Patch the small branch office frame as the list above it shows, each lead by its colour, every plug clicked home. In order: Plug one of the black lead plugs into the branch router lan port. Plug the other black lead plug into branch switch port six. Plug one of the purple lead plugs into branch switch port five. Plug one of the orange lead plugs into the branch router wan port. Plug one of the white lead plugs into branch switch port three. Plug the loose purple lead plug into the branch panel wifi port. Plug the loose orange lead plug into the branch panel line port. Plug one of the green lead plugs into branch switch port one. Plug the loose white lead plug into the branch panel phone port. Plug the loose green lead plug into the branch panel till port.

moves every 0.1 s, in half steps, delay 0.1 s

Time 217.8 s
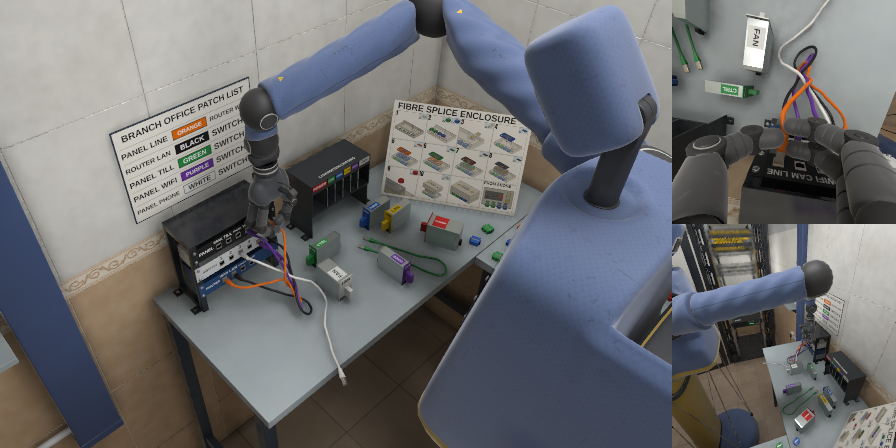C542 R458753526505600500436503424000t500489657i515509659m485513661e550624554

R499494498499500498500
R498496497
hold
R499498498504498502500
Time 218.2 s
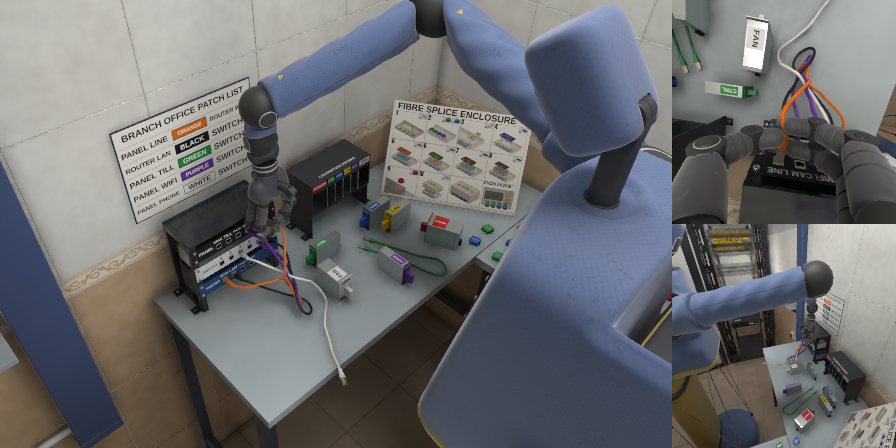C542 R458753526506600498435503424000t500489657i515509659m485513661e550624554

R500498500505496504500
R500498500505496504500
R500498500505496504500
hold
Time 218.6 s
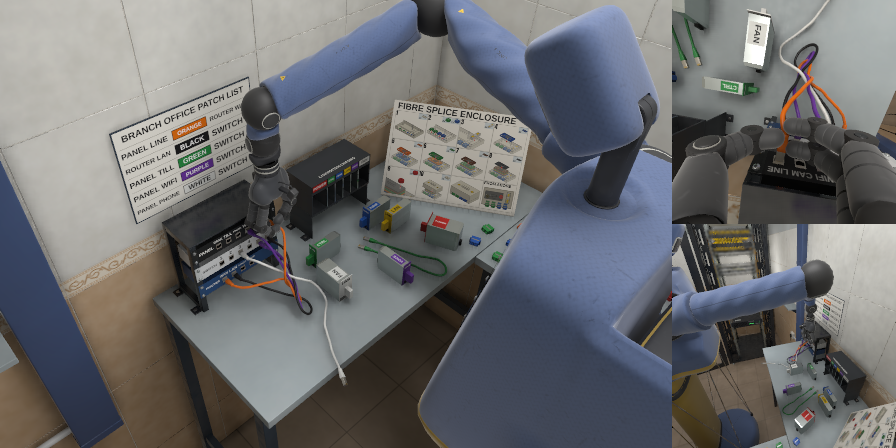C542 R458753527503600501437503422000t500489657i515509659m485513661e551624554

R499498498501500502500
hold
hold
hold
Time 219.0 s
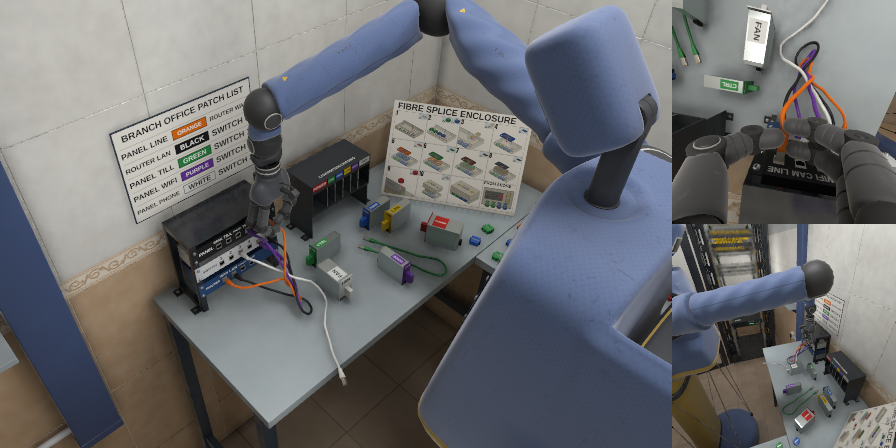C542 R458753527502600502437503422000t500489657i515509659m485513661e551624555

R497498499501498502500
R497498502504496502500
R497498502504496502500
R495498503504496502500
R492500507503496505500
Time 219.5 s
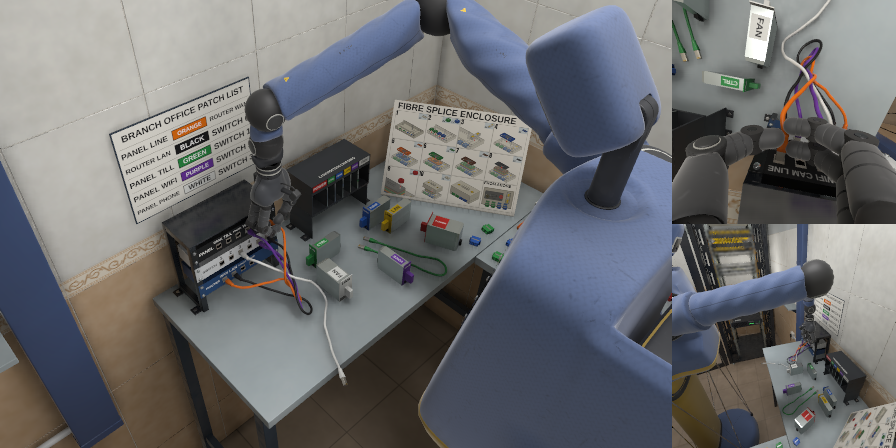C542 R458753527501600504439503421000t500489657i515509659m485513661e552624555

R491500508503496505500
R491498508
R487496510503498501500
R485496511
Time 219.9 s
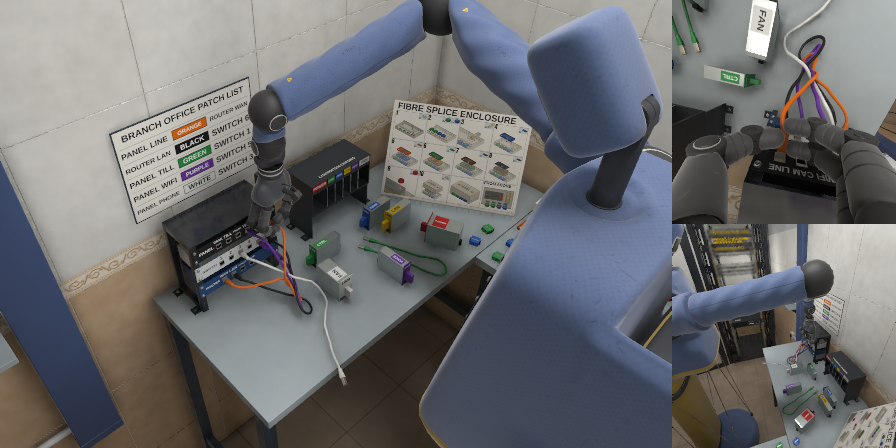C542 R458754528498600505441503419000t500489657i515509659m485513661e553624555

R484496512500500500500
R482496513
R481496515
R482496513
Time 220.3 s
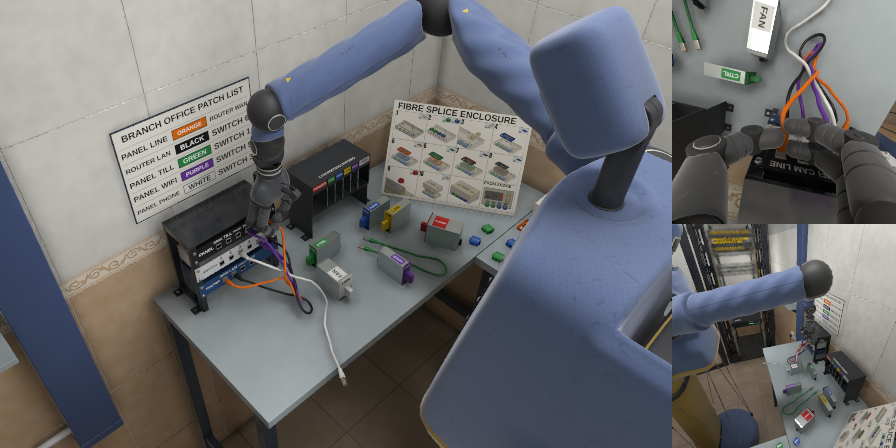C542 R457754529498600505441503419000t500489657i515509659m485513661e552624555

R481494515
R479496516
R499498498
R498496497
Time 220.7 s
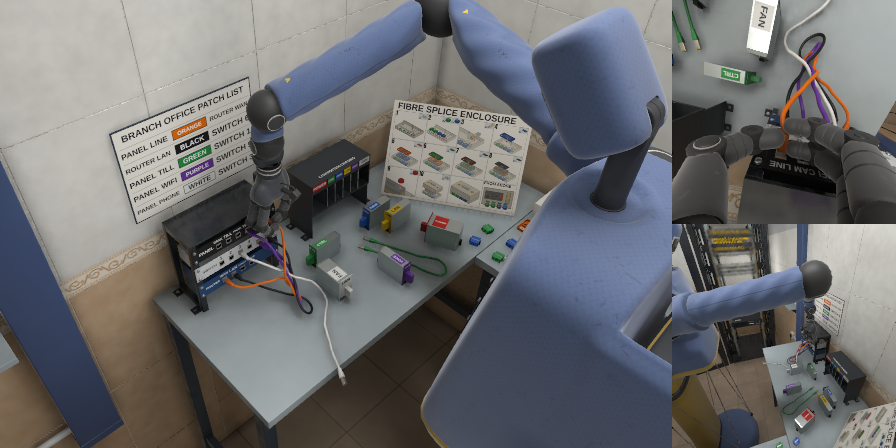C542 R457754529498600506441503419000t500489657i515509659m485513661e551625555

hold
hold
hold
hold
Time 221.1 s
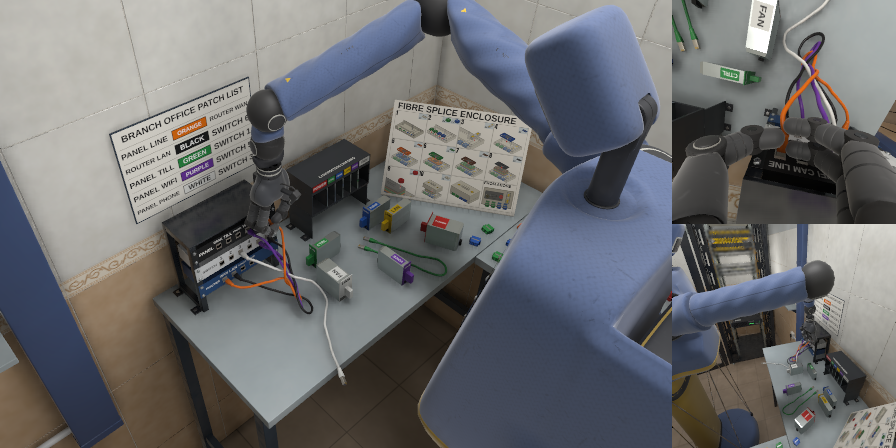C542 R457754529498600506441503419000t500489657i515509659m485513660e552624555

Ri500490494
R499496498t500507495i500496496m500491495
Rt500497499i500505499m500500498
R501496497t500491501i500510500m500506499
Rt500490502i500510501m500507500
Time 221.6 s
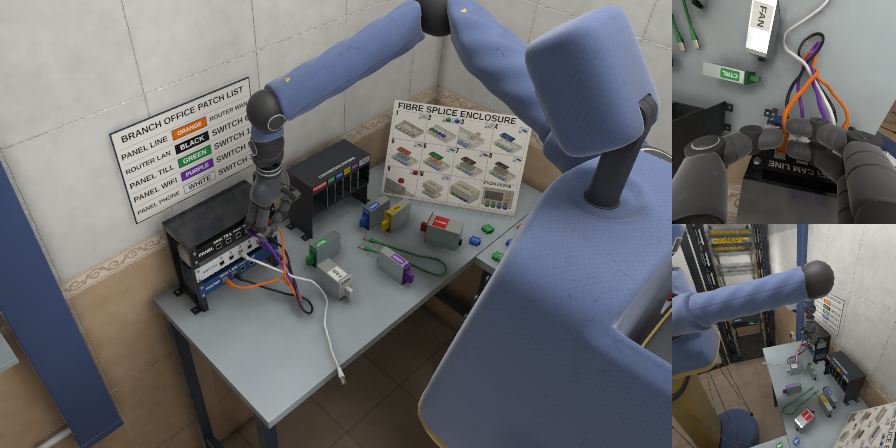C542 R457754529498600506441503419004t500487657i515512659m485514660e552624555

R502496496t500491502m500506500
Rt500497501i500503501
Rm500503501
Rt500501500
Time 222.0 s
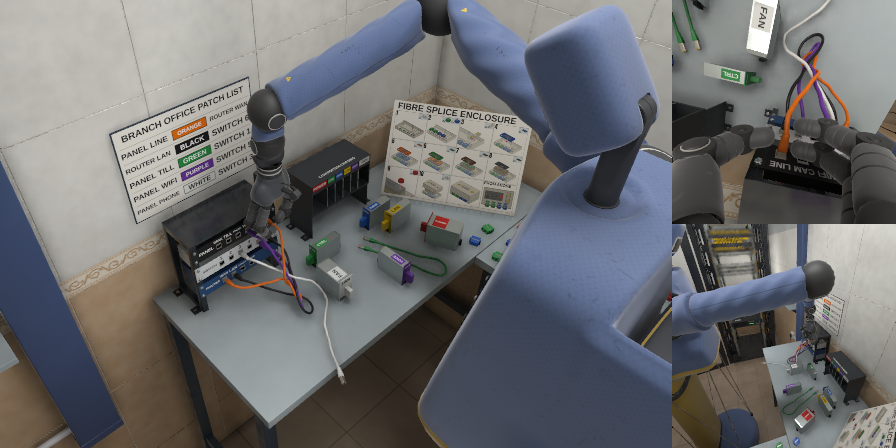C542 R457754529498600505441503419020t500478659i515520660m485519659e553624555

Ri500499500
hold
hold
R508478491499500498500
R521456488496498498500
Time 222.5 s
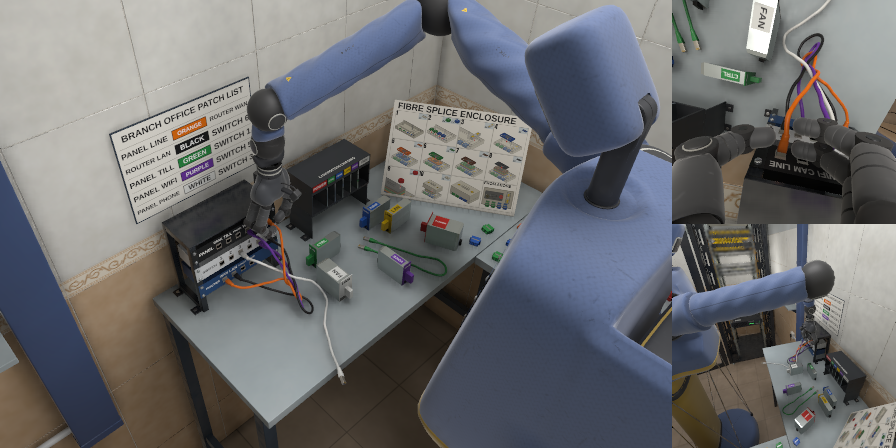C542 R457753529498600505441503419019t500479659i515519660m485520660e553624555

R548448495494496497500m500499500
R576456505495496496500e565472525
R601476520497496495500e580478530
R614494529500496496500e589488534
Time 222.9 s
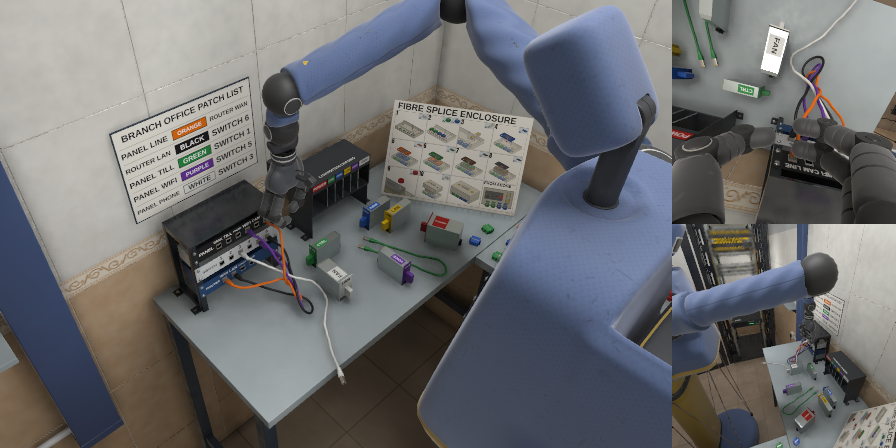C542 R469744529500600502443502418019t500479659i515519660m485520660e562618559

R618512536502498496500e592502535
R615520540504498495500e591508533
R609532541504498495500e583518528
R604544544506496494500e578524527
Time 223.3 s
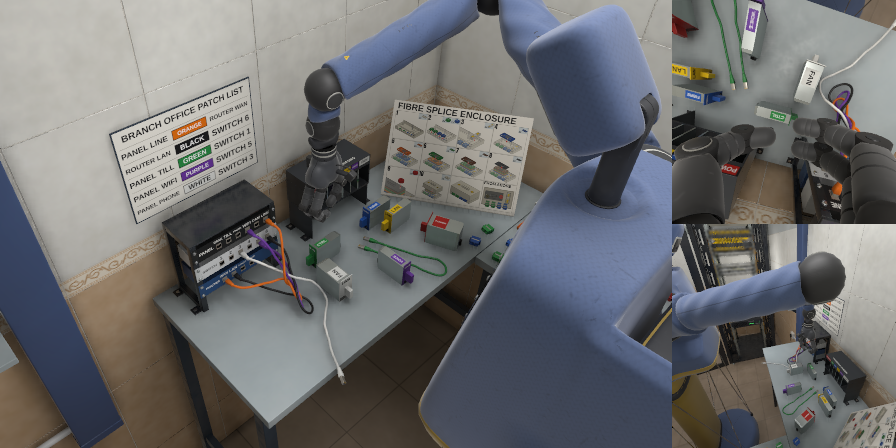C542 R493748538502600504445505417018t500479659i515519660m485520660e582617566

R595558545506496494500e567532524
R586568545506498494500e559536522
R577580541506498494500e546548520
R566590538505498497500e535556517
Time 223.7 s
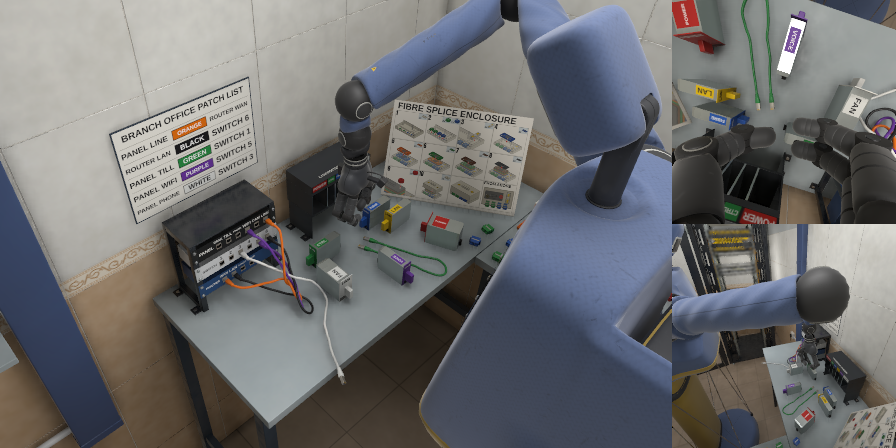C542 R513761548505600508447509416018t500479659i515519660m485520660e596622571

R548592528505498497500e520556514
R533588518e509560511
R516578507503498501500e511580512
R508568502503498501500e513584511
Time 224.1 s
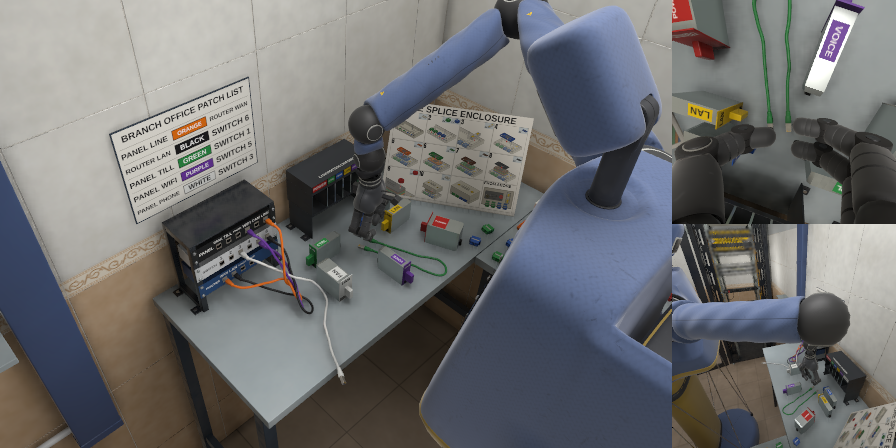C542 R522781554507599510448512415018t500479659i515519660m485520660e601634574

R505556497e517578509
R501540497e517566506
R500520496e514542504
R500504496
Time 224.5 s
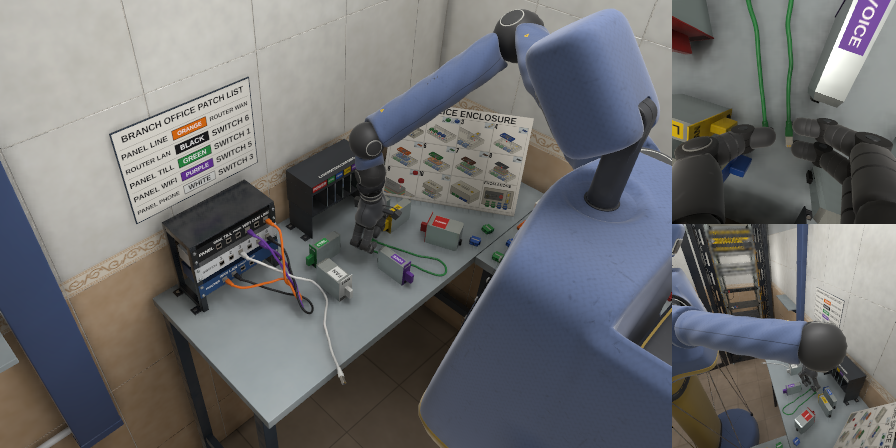C542 R523792554507599511449512415018t500479659i515519660m485520660e603649575

hold
hold
hold
R499508498498494501500
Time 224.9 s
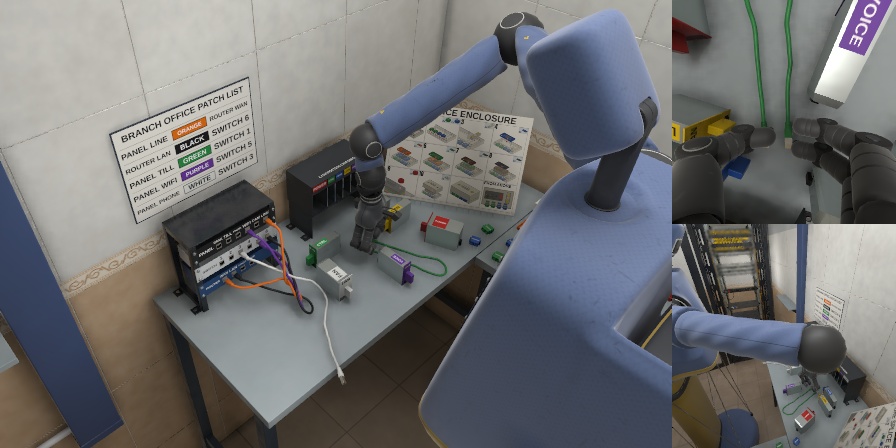C542 R523792554506599511449513415018t500479659i515519660m485520660e604651575

R500520496497488502500t500502499i500498499m500498499
R500526496498488501500t500503500i500498500m500497500
R501526497498492501500t500503498i500498499m500498499
R500522496t500505497i500496498m500496498
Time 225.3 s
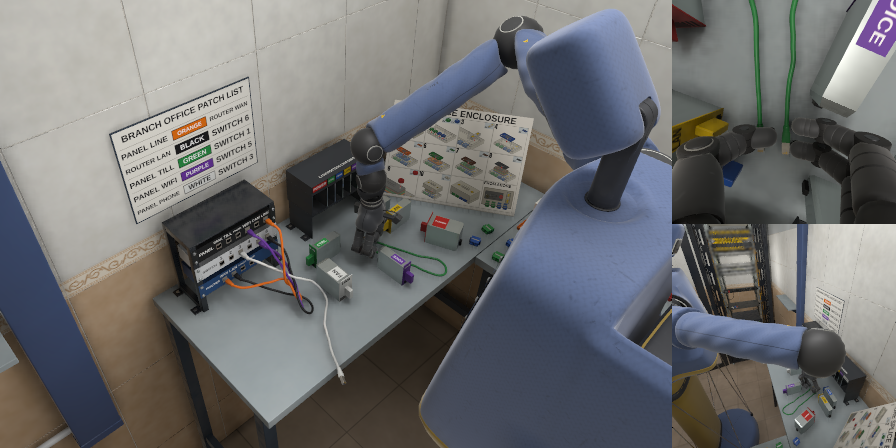C542 R522797554505599510455511411015t500481659i515518660m485518660e604653576

R500518496t500500499i500499500m500499500
R498510497t500501500i500498500m500498500
R501506497t500498502i500501501m500501501
Ri500501501m500501501
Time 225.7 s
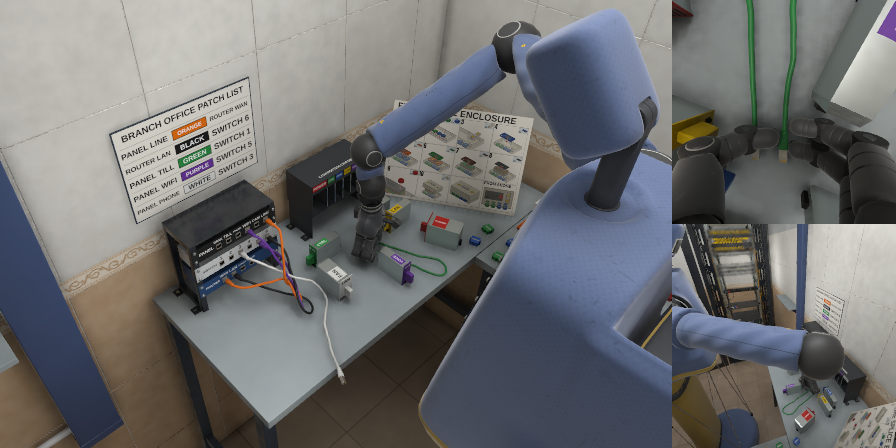C542 R522800554505599509456510411011t500483657i515516659m485516659e604656576

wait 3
Rt500501500
Rt500502499i500498499m500499499
R499500498t500504499i500497499m500497499
Rt500504498
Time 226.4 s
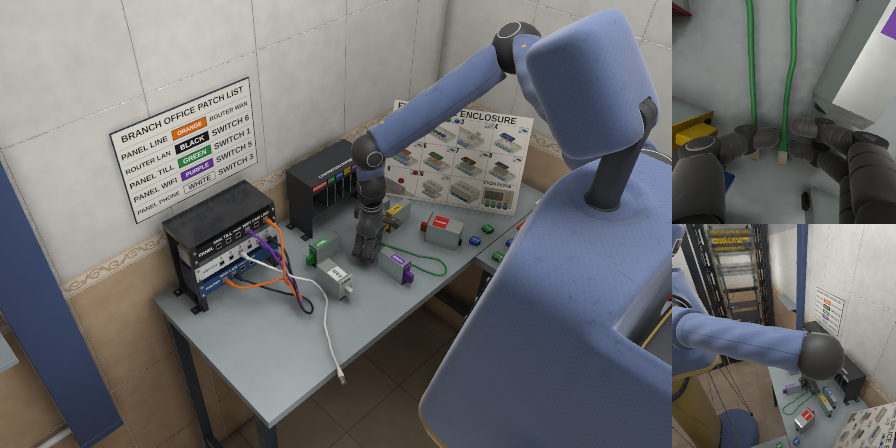C542 R523801554505599509456510411011t500483658i515516660m485516659e604657576

R501500497i500497499m500497499
Rt500498501i500501501m500501501
Rt500497502
Rt500497503m500501502
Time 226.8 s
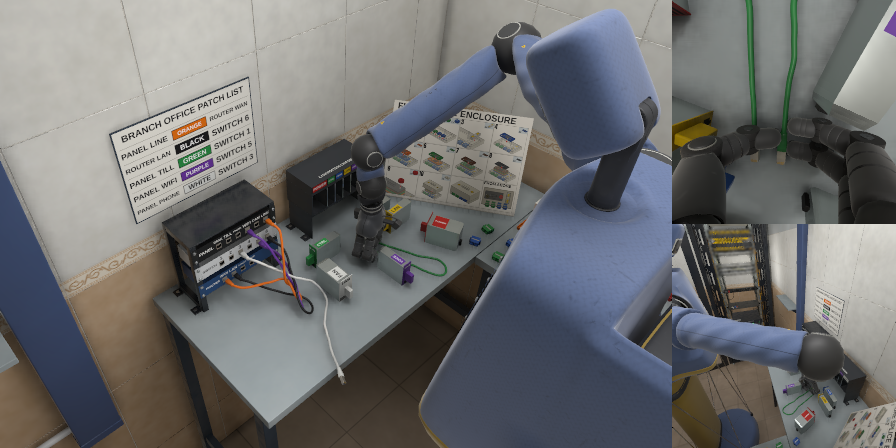C542 R523801554505599509456510411007t500484657i515514659m485514659e604657576

Ri500502501m500502502
Rt500503501i500498501m500498502
Rt500506500i500496501m500496501
Rt500503499m500495500
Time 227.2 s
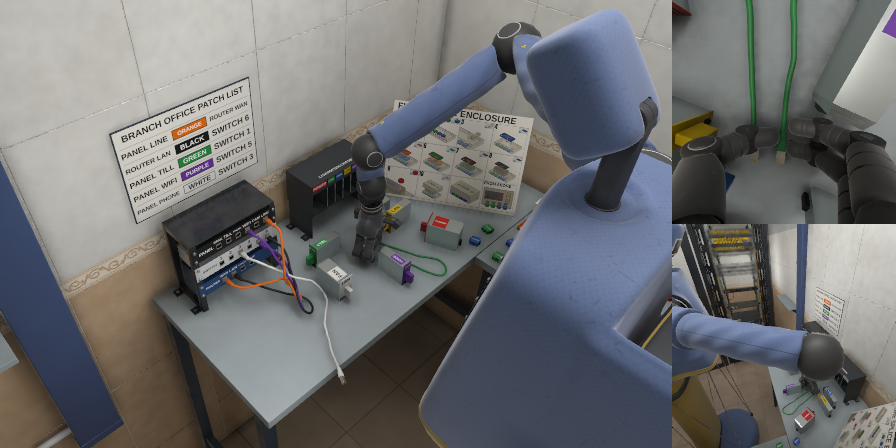C542 R523801554505599509456510411007t500484660i515513660m485514660e604657576

Rt500500499i500495500m500501500
R501500497i500494500
Rm500501500
Ri500494499
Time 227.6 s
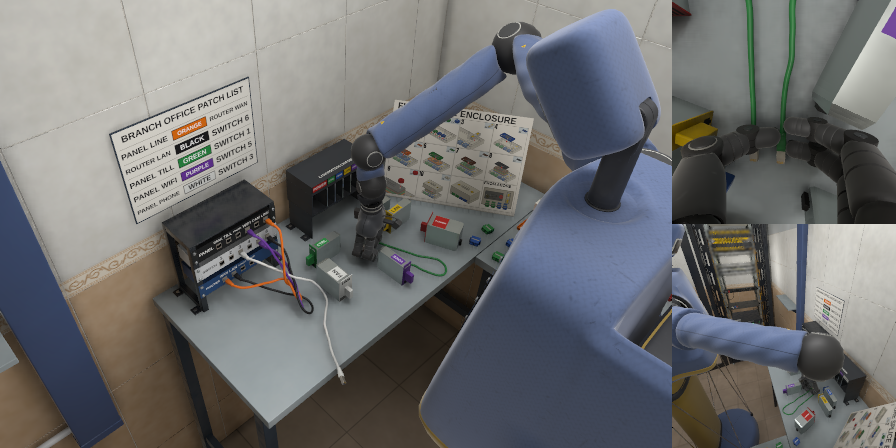C542 R523801554505599509456510411005t500484659i515508661m485514660e604657576

Rt500504498i500498498m500498499
Rt500509495i500494496m500494497
R501500497t500515491i500490493m500489494
Rt500515491i500488493m500488494
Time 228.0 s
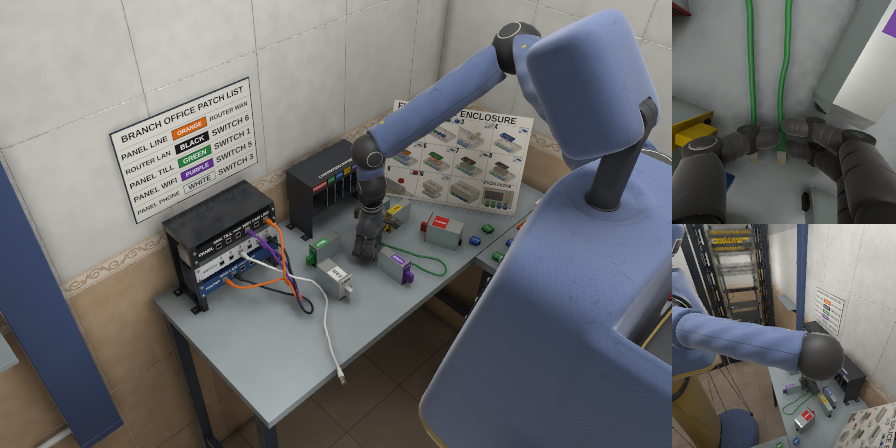C542 R523801554505599509456510411002t500485658i515507660m485513659e604657576

Rt500515491
hold
hold
Rm500488494
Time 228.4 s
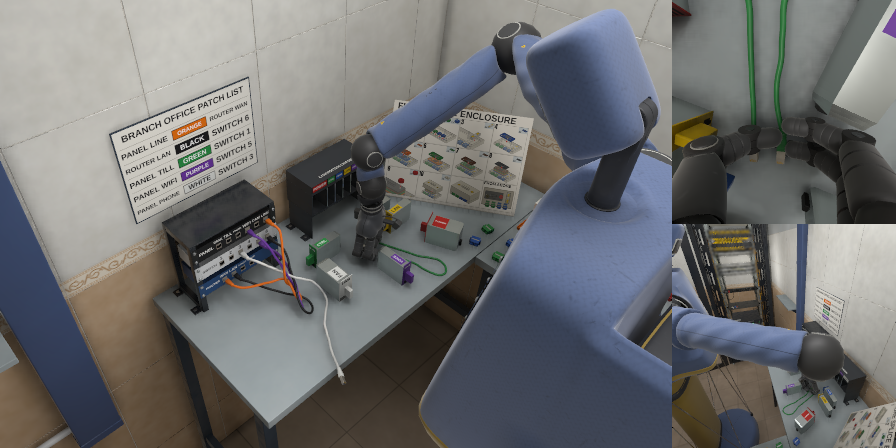C542 R523801554505599509456510411001t500486658i515507660m485512659e604657576

R499500498i500488493
hold
hold
R501482497498500501500
R501460497495500503500
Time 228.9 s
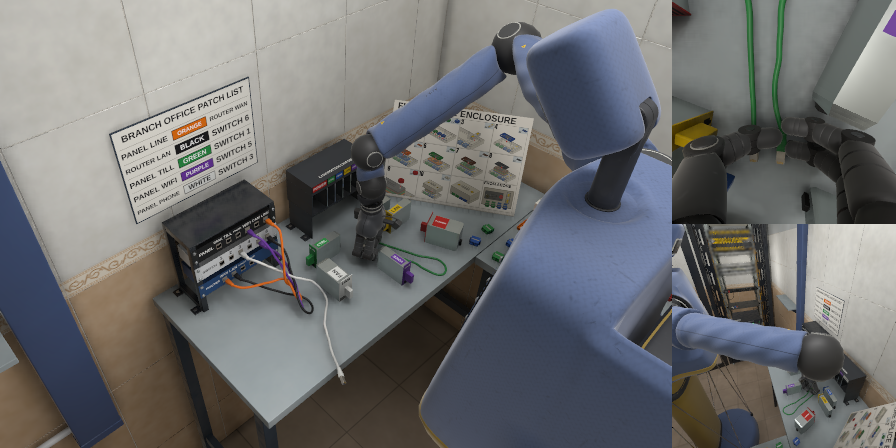C542 R523801554505599509456510411000t500486658i515506660m485512659e604657576

R499432498493500504500t500513492i500489494m500489495
R501412495490500503500t500510494i500492495m500492496e540456502
R501392490490500503500t500508496i500494497m500494497e547444501
R501384481490500503500t500509495i500493496m500492496e546442499
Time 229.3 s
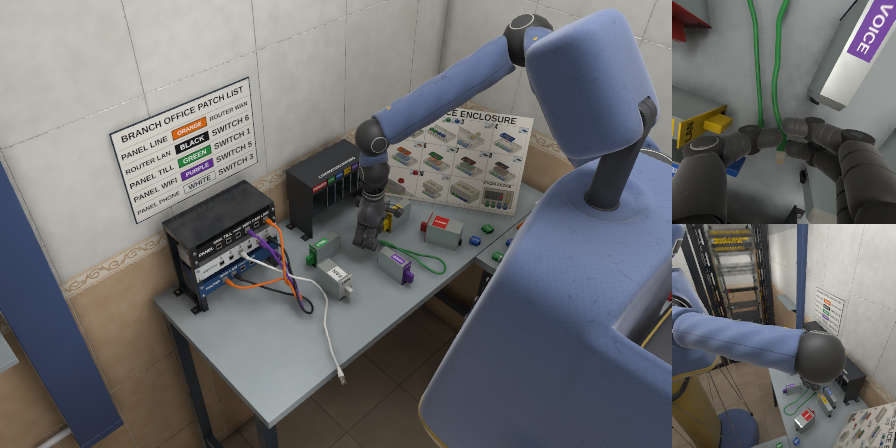C542 R523789554502600505455505411000t500486658i515506660m485512660e611651576

R500382472494502501500t500511494i500491495m500491496e537442497
R502380467496504500500t500512493i500490494m500490495e527440494
R502386460t500514492i500489493m500489494e519444494
R503382457499504498500t500515490i500488492m500487493e517444493
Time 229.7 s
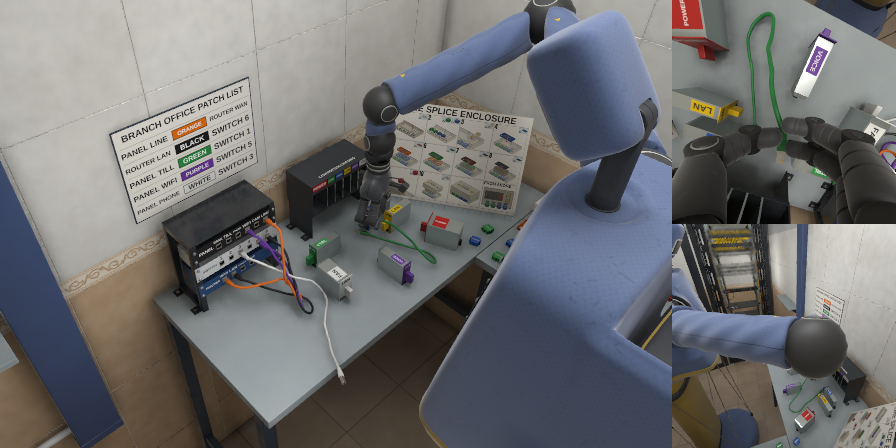C542 R523765549500600500454500411000t500486659i515506660m485512660e619638575

R504384454e513442490
R505386456499504498500t500515491e511440487
R505386456i500488493
R504384454499504498500
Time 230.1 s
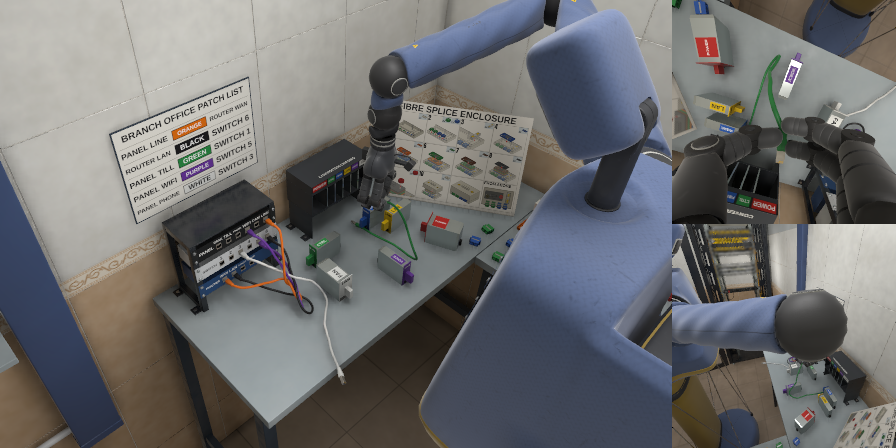C542 R524742540499600500452500412000t500487658i515506660m485512660e622625573

R504384454e506440483
R502386455499504498500e505438481
R501386453499504498500e504438479
R496388449499506498500e499440478
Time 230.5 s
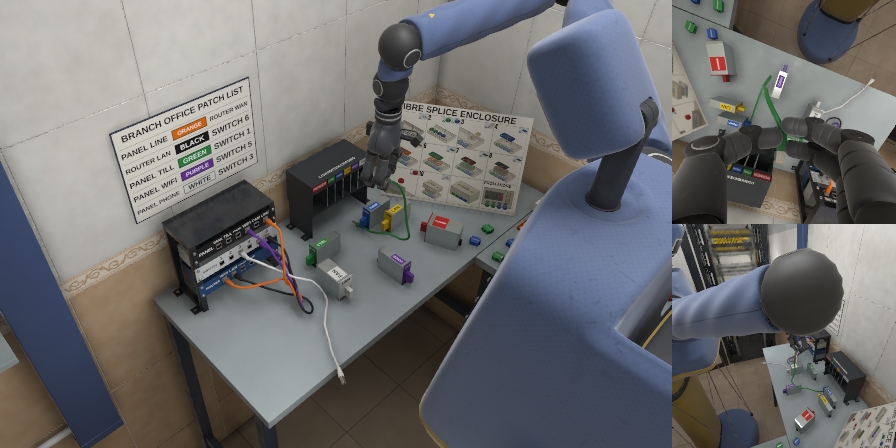C542 R525718532499600500450500414000t500487659i515506660m485512660e624612569

R481396439499508498500e477442476
R464410429498510497500e453436474
R442432418498514497500e430406455
R426452411499516498500e423372429
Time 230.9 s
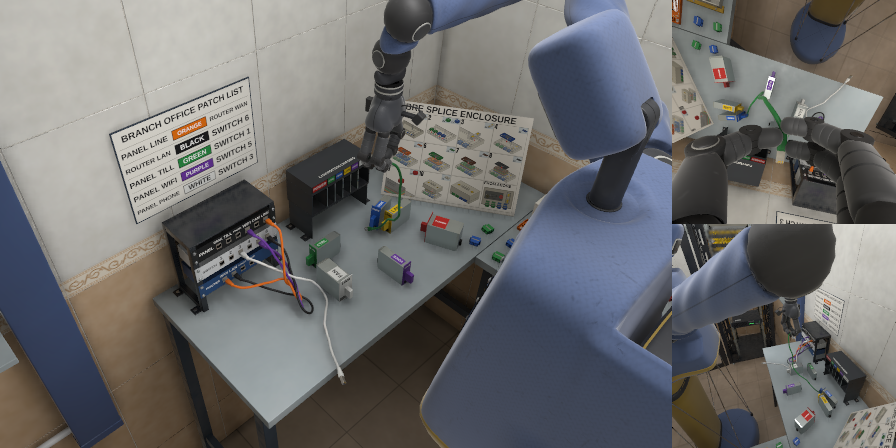C542 R523697520499600500445500416000t500487659i515505660m485512660e619598564

R422464409500518500500e418386425
R423466410500518500500e415432445
R423470413498518501500e412470463
R420474417498518501500e409484467
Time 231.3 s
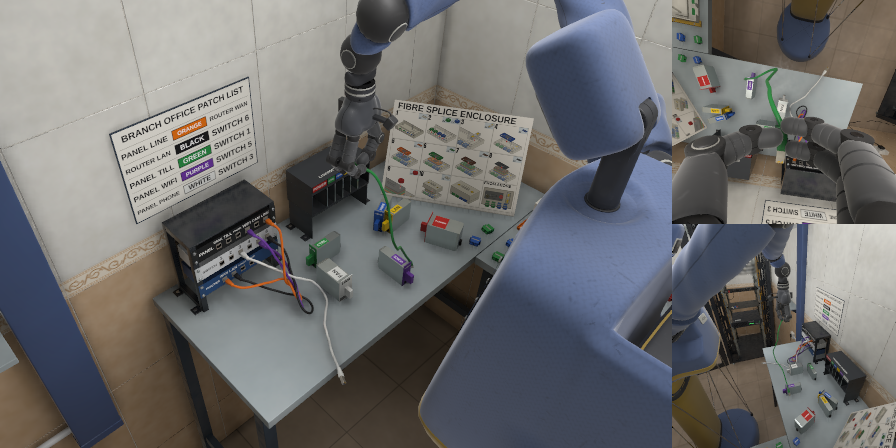C542 R507689502501600501435501424000t500487659i515505660m485512660e600575550

R417480419498518501500e403490463
R412486419498518501500t500514492m500488494e401494460
R406494420498518501500t500514491m500487493e398500459
R403504424500518500500t500515490i500488492e396508458
